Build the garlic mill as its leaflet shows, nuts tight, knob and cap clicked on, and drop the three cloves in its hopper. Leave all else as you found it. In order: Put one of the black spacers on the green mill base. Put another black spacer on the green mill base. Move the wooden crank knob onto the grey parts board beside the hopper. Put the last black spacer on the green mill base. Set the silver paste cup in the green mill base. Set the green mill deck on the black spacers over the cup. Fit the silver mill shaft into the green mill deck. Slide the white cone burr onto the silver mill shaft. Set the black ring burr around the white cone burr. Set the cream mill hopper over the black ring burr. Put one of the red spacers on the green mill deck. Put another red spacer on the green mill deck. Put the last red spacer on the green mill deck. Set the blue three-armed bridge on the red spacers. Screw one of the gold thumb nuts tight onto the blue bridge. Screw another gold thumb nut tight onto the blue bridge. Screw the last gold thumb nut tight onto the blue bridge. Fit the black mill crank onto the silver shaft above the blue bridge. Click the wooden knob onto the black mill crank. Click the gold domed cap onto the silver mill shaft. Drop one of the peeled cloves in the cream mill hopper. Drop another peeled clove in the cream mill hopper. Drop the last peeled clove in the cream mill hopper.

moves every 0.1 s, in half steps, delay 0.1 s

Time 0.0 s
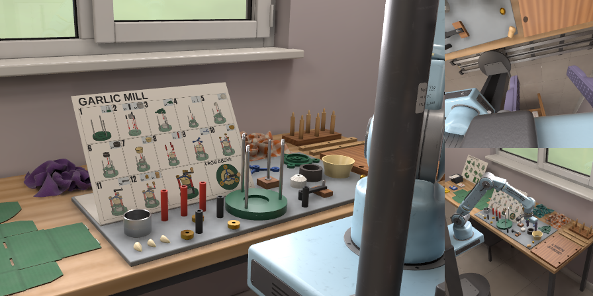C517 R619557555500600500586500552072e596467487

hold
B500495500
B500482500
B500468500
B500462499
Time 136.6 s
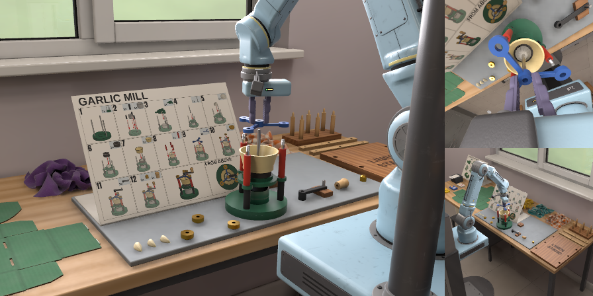C517 R518565524500600500599500517020e557459478

R502514498
R500510500
hold
R500502500
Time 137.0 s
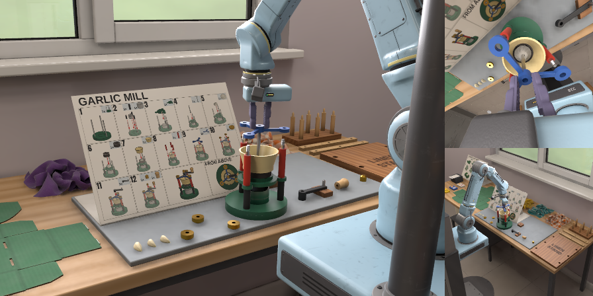C517 R519567524500600500599500517020e556459479

hold
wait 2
R500504500
R498508500
R498510500
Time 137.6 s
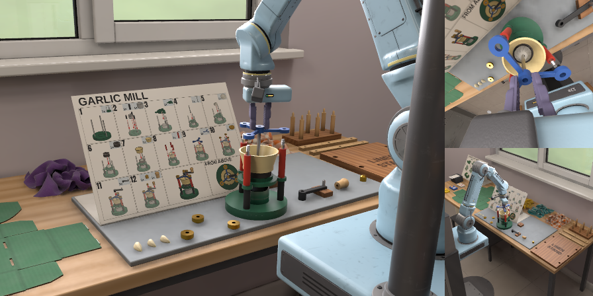C517 R519568524500600500599500517020e556459479

R500510500
R500512500
R498512500
R500512500
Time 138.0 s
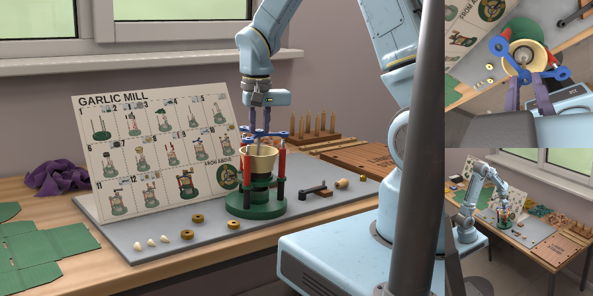C517 R518570524500600500599500517020e555460481

R500510500
R500510500e501504512
R500510500e501506512
R502510500
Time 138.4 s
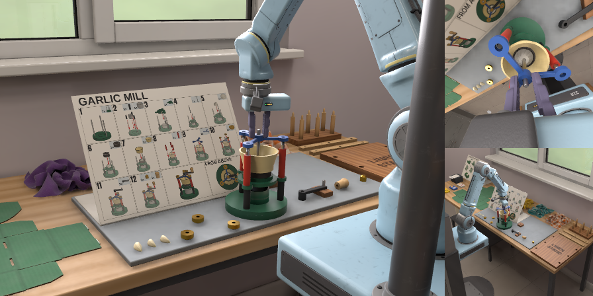C517 R518573524500600500599500517020e554461483

R500510498
R500512500
R500512500
R500510500
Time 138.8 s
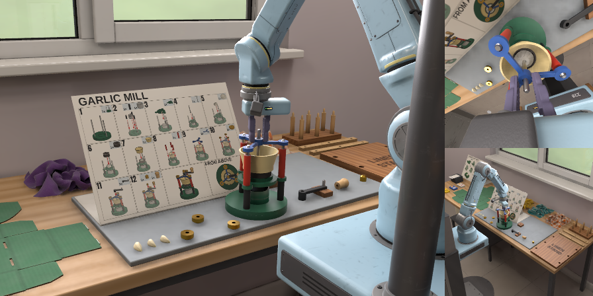C517 R518575524500600500599500517020e553462484

R500508500
hold
R500502500
hold
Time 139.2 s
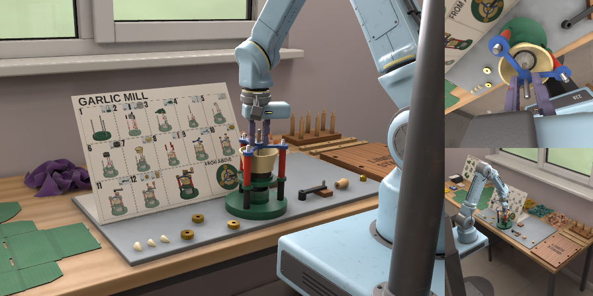C517 R518577524500600500599500517020e552463485

hold
R500500500500500498510
R500500500500500498507
R500500500500500500500
hold
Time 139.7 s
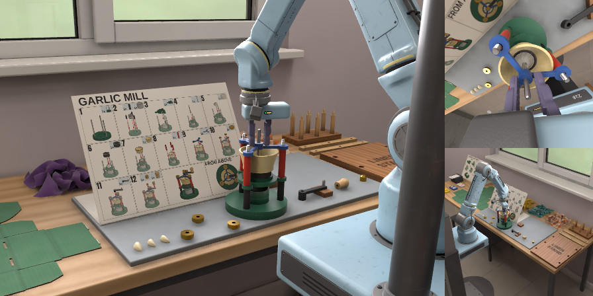C517 R518577524501600500599499517027e552463485

hold
hold
R498478500
R498454500500498500500
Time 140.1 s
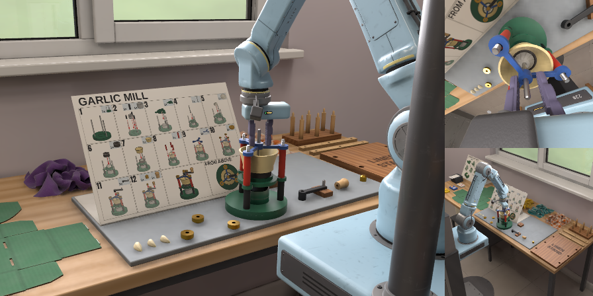C517 R518577524501600500599499517027e552463485

R493434495500484500500
R488432490500468500513
R473452479500454500500
R458482466498444500500
